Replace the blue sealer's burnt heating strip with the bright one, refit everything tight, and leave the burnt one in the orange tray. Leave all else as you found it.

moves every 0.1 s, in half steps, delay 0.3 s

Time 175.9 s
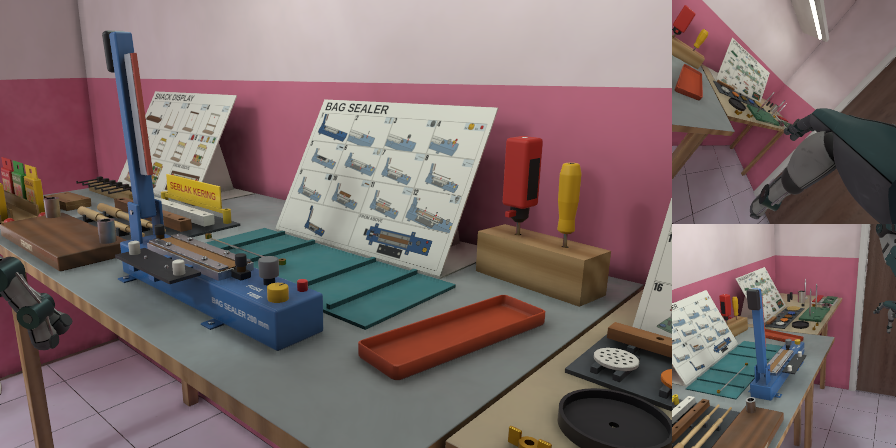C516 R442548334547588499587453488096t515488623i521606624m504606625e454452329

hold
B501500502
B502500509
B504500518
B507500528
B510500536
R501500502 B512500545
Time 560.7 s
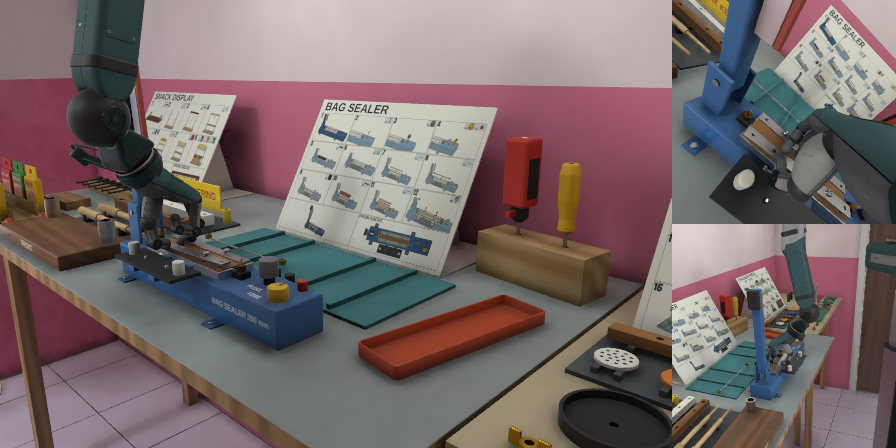C516 R437571461494600501568503573004t517532607i518559608m506544565e431430447

R500494500
R500494500
R500494500
hold
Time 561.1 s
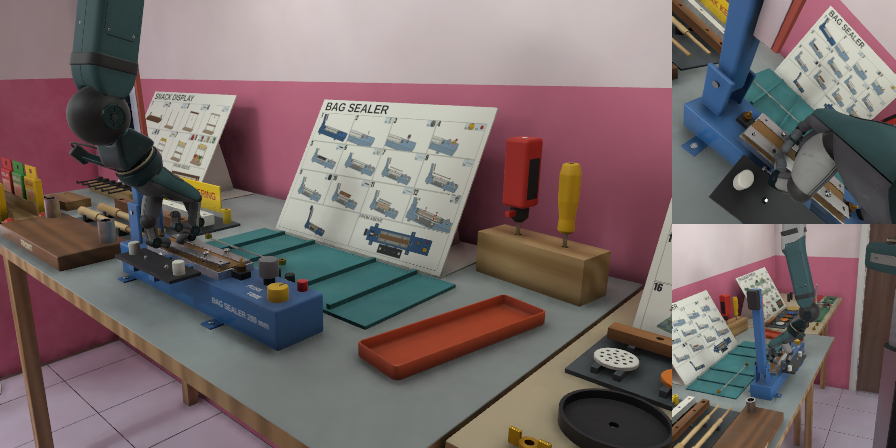C516 R437570461494600501568503573004t517532607i518559609m506545564e431430447

hold
hold
R502498499503504501500
R501498497504508503500
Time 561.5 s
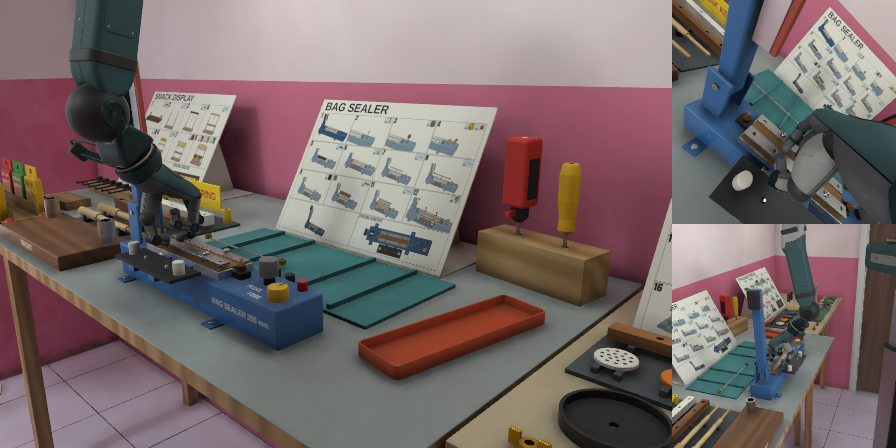C516 R437569461494600501568503573004t517532607i518559609m506545564e431429447

R498498496502508504500
R496500497502504504500
hold
R500500500500500500500
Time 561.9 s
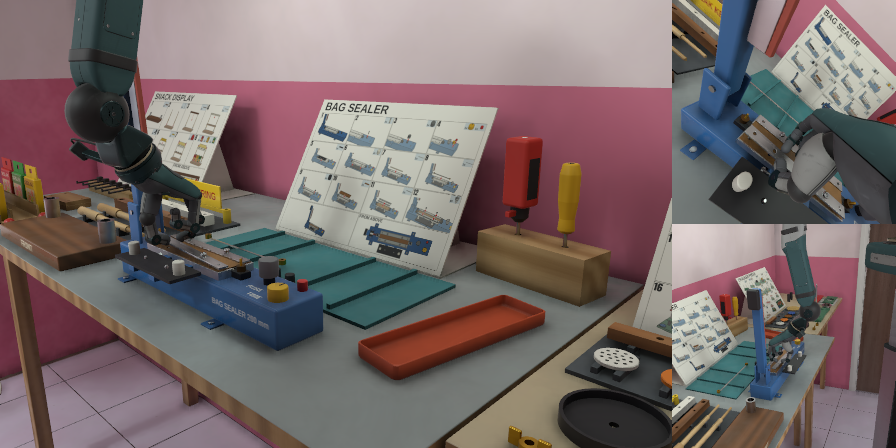C516 R437569461493600503570503571004t517532607i518559608m506545564e431429447

hold
hold
hold
hold
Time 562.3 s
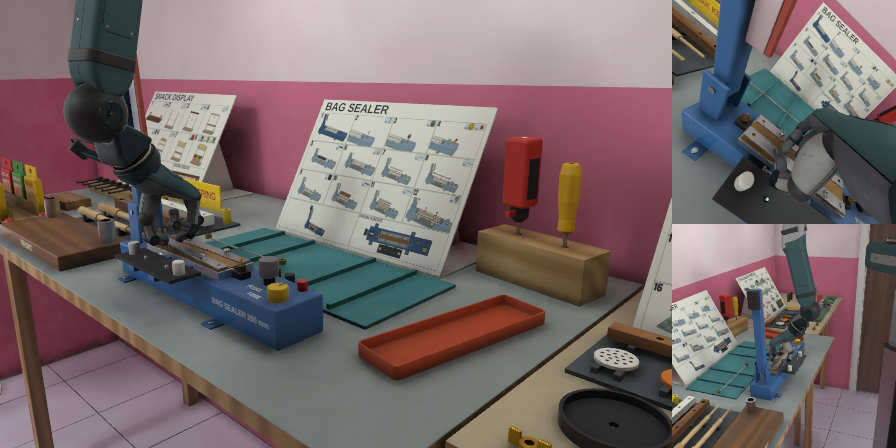C516 R437569461492600503571503570004t517532607i518559609m506545564e431429447

R498500496499498498500
R496500495498494496500
R496500495
hold
hold
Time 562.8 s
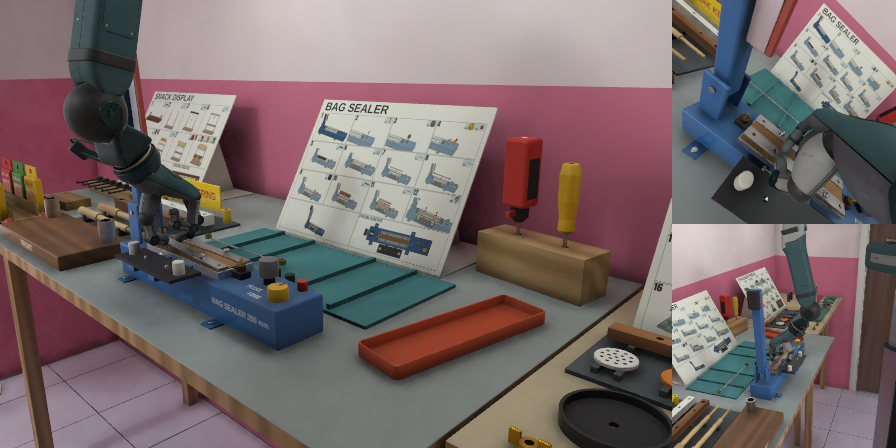C516 R436569461493600503570503571004t517532607i518559609m506545564e431429447

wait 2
R500500500
R500502500
R500504500
R500504500
hold
